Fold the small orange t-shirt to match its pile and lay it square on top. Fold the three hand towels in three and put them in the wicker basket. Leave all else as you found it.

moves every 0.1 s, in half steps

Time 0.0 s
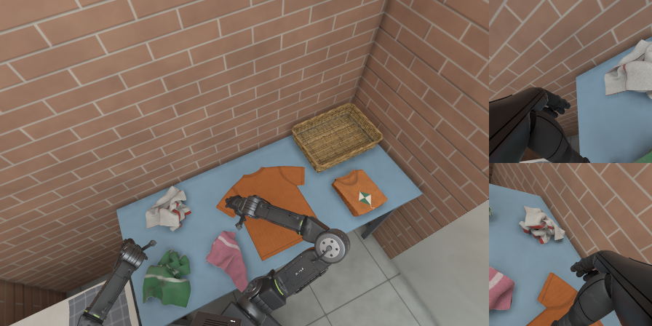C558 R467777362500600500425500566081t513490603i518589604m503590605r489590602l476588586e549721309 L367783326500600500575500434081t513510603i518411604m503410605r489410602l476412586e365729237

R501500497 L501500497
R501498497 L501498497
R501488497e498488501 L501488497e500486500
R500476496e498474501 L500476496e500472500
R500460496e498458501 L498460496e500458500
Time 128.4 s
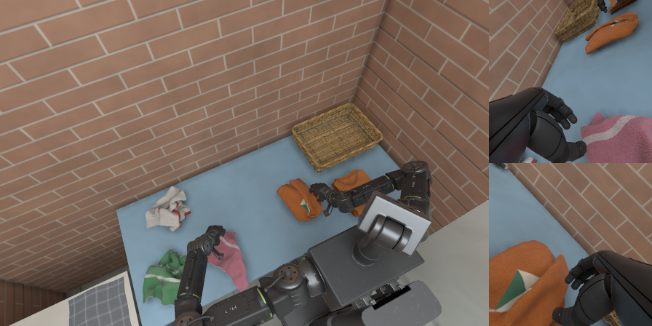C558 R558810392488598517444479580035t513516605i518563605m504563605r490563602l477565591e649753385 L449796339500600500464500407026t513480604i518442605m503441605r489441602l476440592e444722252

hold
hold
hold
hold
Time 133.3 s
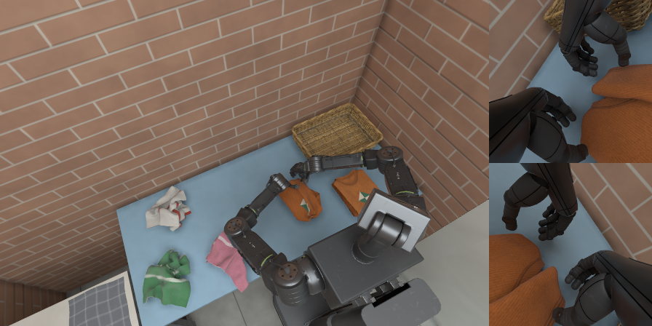C558 R542820423510599491426513566035t513516605i518563605m504563605r490563602l477565591e625746397 L518820411500599487501487401034t513484604i518438605m503437605r489437602l477436592e473761333

R494532505 L499532507497500499500
R496534502 L501534502
R500530500 L500530500
R501526497500500500500 L501526497
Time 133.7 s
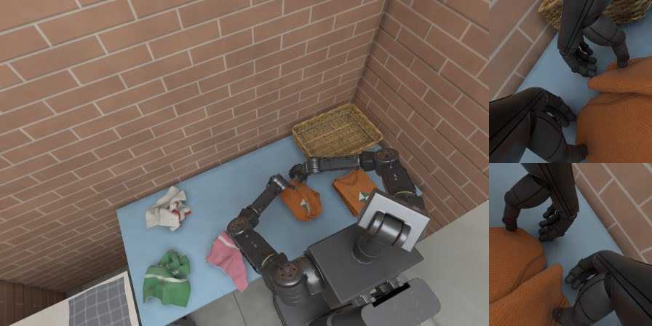C558 R542826424511599491426514566035t513516605i518563605m504563605r490563602l477565591e622749397 L518826411501599486501486401034t513484604i518438605m503437605r489437602l477436592e475763334

R501518497 L501518497
R501510497
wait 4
R499502498 L499502498
R499504498 L501504497
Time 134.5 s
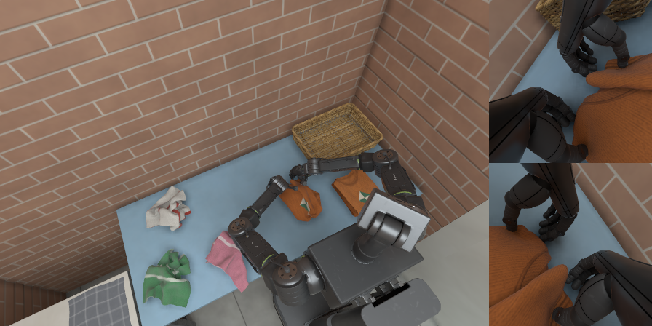C558 R542827424511599491426514566035t513516605i518563605m504563605r490563602l477565591e622750396 L518827411501599486501486401034t513484604i518438605m503437605r489437602l477436592e476764333

L500506496
L500508496
R501502497
R501504497t500501500 L499508498
hold
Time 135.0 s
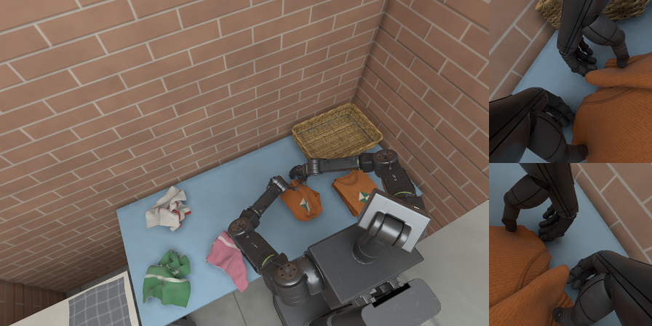C558 R542828423511599491426514566034t513516605i518563605m504563605r490563602l477565591e621750396 L518828411501599486501486401033t513484604i518438605m503438605r489437602l477436592e476764333

hold
Ri500499501 Lt500500501i500499501
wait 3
Rt500503500i500496500m500498501r500497500l500496500 Lt500495500i500502500m500503500r500504500l500502500
R501504497t500505500i500494500m500496501r500495500l500494500 L499508494t500493499i500505500m500505500r500506500l500505500
R502504495t500505500i500494500m500495500 L499506494t500493499
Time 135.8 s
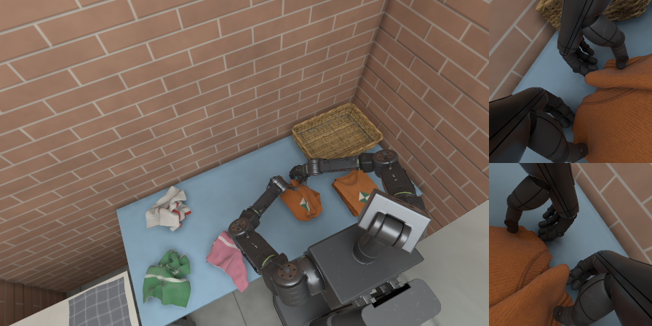C558 R542828424510599491426514566030t513518605i518560606m504562606r490560602l477561592e621751396 L518828411501599487501487401029t513481605i517439605m503440605r489440603l477437592e476764333

R504504494t500505500i500494500m500494500r500495500l500495500 L498504492t500494500i500505500m500505500r500506500l500505500
R504502494t500505500i500494500m500494500r500495500l500495500 L498504492t500496500i500505500m500505500r500506500l500505500
R505502496t500505500i500493500m500495500r500495500l500495500 L500504491t500496500i500505500m500505500r500506500l500505500
R505502496t500505500i500493500m500494500r500495500l500495500 L500504491t500495500i500505500m500505500r500506500l500505500
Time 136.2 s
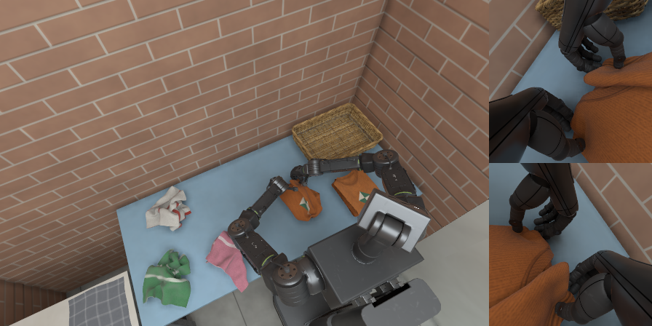C558 R542828423511599491426514566018t513523605i518553606m504554606r490554602l477555592e622751396 L518828411501599486501486401017t513476605i517445605m503446605r489448603l477444592e476764333

R505502496t500505500i500493500m500494500r500495500l500495500 Li500506500m500505500r500506500l500505500
R502504495t500506500i500493500m500494500r500495500l500495500 L499504494t500495500i500506500m500505500r500506500l500505500
Rt500506499i500493499m500494499r500495500l500495500 Lt500495500i500506500m500505500r500506499l500505500
R501504497t500507499i500492498m500494499r500495500l500495500 Lt500494500i500506500m500505500r500506499l500505500
